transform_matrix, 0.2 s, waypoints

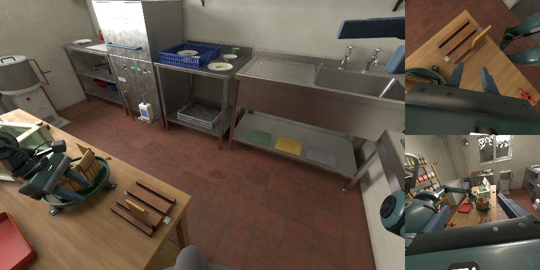R 310 -199 611, 27 96 -7, 96 -27 5, 110. L 419 322 215, 4 -49 -87, -100 -6 -1, 40. Base. Head -3 39. Camera 115 -5 649, 78 -4 -63, -6 -100 0
right matrix: -0.025 0.962 0.271 0.310 0.080 -0.268 0.960 -0.199 0.997 0.045 -0.070 0.611; gripper: 0.110
left matrix: 0.049 -0.998 0.039 0.419 -0.868 -0.061 -0.493 0.322 0.494 -0.010 -0.869 0.215; gripper: 0.040
base: 0.000 0.000 0.000
head: -0.057 0.679

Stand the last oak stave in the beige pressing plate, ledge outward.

right matrix: -0.025 0.962 0.270 0.310 0.080 -0.268 0.960 -0.199 0.997 0.045 -0.070 0.611
left matrix: -0.095 -0.995 -0.043 0.414 -0.864 0.104 -0.493 0.285 0.494 -0.010 -0.869 0.204
